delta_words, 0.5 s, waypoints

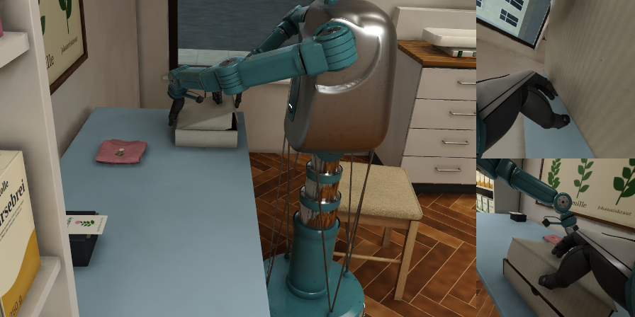R -11 586 1662, -6 80 -59, -88 -33 -35, 55, tips 17 9 125, 21 78 125, 5 80 125. L -211 656 1643, -31 95 -1, -2 -2 -100, 48, tips 15 -15 124, 21 -79 126, 4 -79 125. Base. Camera 710, 2 44 90, 100 -5 0

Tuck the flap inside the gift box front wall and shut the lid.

R left 4 down 1 tipaway 0 close 13t498504500i500500500m499500500 L right 0 tipaway 0 open 1t500500500i501499499 B500500500
